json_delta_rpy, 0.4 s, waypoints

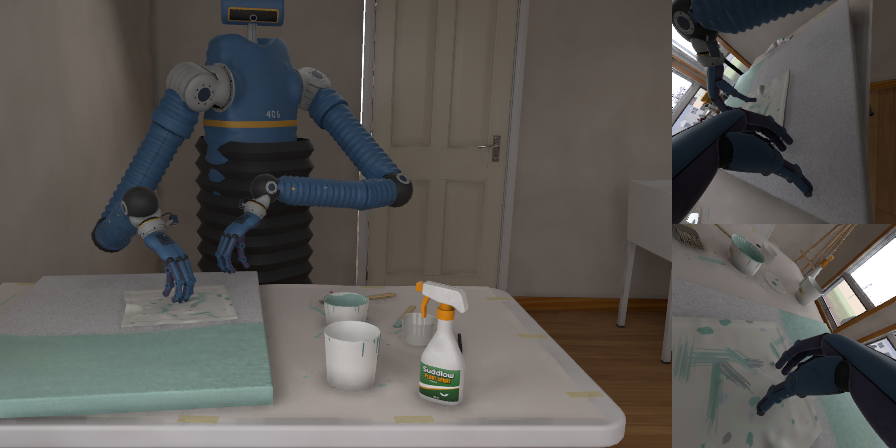R 414 -587 77, 0 0 -100, 100 9 0, 53, tips 17 10 144, 23 78 143, 7 77 142, -10 78 138. L 317 -321 77, 0 0 -100, -9 100 0, 58, tips 16 -4 143, 24 -78 143, 6 -77 142, -10 -78 138. Camera 1716 -1380 567, -68 71 -21, 72 69 2

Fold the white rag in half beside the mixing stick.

{"right": {"position": {"x": -29.5, "y": -25.4, "z": 22.9}, "rotation": {"roll": 0.0, "pitch": 0.1, "yaw": -14.1}, "grip": 0.51, "thumb": {"thumb_x": -2.0, "thumb_y": -5.0, "thumb_z": -1.0}, "index": {"index_x": -0.2, "index_y": 0.1, "index_z": -0.7}, "middle": {"middle_x": -1.0, "middle_y": 1.0, "middle_z": 0.0}, "ring": {"ring_x": 0.0, "ring_y": 1.0, "ring_z": 0.0}}, "left": {"position": {"x": 12.2, "y": -14.7, "z": 25.7}, "rotation": {"roll": 0.1, "pitch": 0.0, "yaw": 0.0}, "thumb": {"thumb_x": -1.0, "thumb_y": -0.2, "thumb_z": 0.0}, "index": {"index_x": -1.0, "index_y": 0.0, "index_z": -1.0}, "middle": {"middle_x": 0.0, "middle_y": -1.7, "middle_z": 0.0}, "ring": {"ring_x": 0.0, "ring_y": -0.8, "ring_z": 0.0}}}
